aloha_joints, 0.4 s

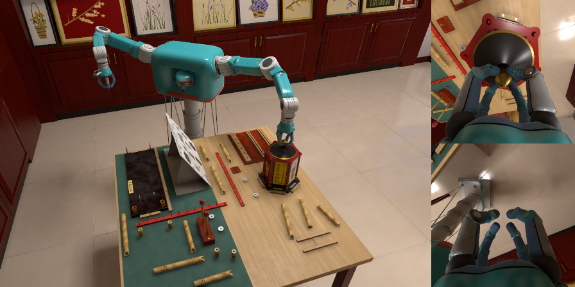R joints 96 105 -86 129 -71 86 -7, 315 -402 334, 0 0 -100, -66 -75 0, 21, tips 0 -17 123, 17 0 123, 0 17 123, -17 0 123. L joints 87 92 -114 55 -58 75 129, 383 717 252, -1 0 -100, -92 39 1, 22, tips 0 17 123, 16 0 123, 0 -18 123, -19 0 123. Torso joints 528. Base. Camera 1672 899 1178, -74 -32 -59, -39 92 -2
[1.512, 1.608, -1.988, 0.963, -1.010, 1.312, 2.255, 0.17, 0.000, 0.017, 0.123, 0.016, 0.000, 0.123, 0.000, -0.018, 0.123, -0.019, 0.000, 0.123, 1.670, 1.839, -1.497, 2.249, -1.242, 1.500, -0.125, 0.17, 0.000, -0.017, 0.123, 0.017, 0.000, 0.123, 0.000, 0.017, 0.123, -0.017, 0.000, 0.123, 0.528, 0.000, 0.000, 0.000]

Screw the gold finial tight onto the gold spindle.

[1.471, 1.616, -1.915, 0.973, -1.049, 1.323, 1.319, 0.05, 0.000, 0.002, 0.116, -0.002, 0.000, 0.113, -0.001, 0.001, 0.113, 0.000, 0.000, 0.113, 1.667, 1.840, -1.498, 2.248, -1.244, 1.498, -0.127, 0.17, 0.000, -0.017, 0.123, 0.017, 0.000, 0.122, 0.000, 0.017, 0.123, -0.017, 0.000, 0.123, 0.529, 0.000, 0.000, 0.000]
